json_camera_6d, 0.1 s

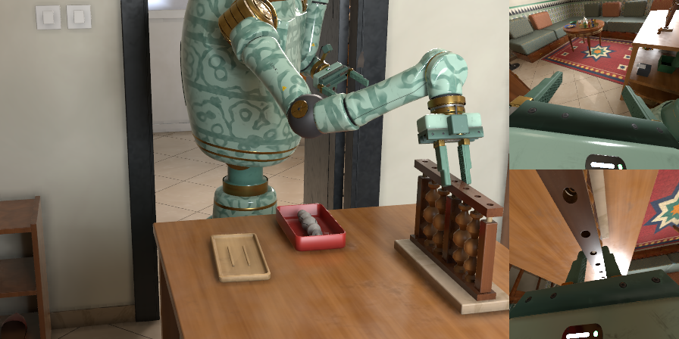R 373 18 1458, 8 98 -16, 98 -5 20, 30. L 305 -250 2467, 65 50 -58, -76 45 -46, 110. Base. Camera 633, 0 -96 -29
{"right": {"position": [0.373, 0.018, 1.458], "rotation": [-0.190, 0.170, 0.967, 0.978, -0.049, 0.201], "gripper": 0.030}, "left": {"position": [0.305, -0.250, 2.467], "rotation": [-0.031, -0.741, -0.671, -0.761, 0.453, -0.465], "gripper": 0.110}, "base": [0.000, 0.000, 0.000]}

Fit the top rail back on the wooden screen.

{"right": {"position": [0.374, 0.022, 1.459], "rotation": [-0.190, 0.170, 0.967, 0.978, -0.050, 0.201], "gripper": 0.000}, "left": {"position": [0.305, -0.250, 2.467], "rotation": [-0.032, -0.741, -0.671, -0.761, 0.453, -0.464], "gripper": 0.110}, "base": [0.000, 0.000, 0.000]}
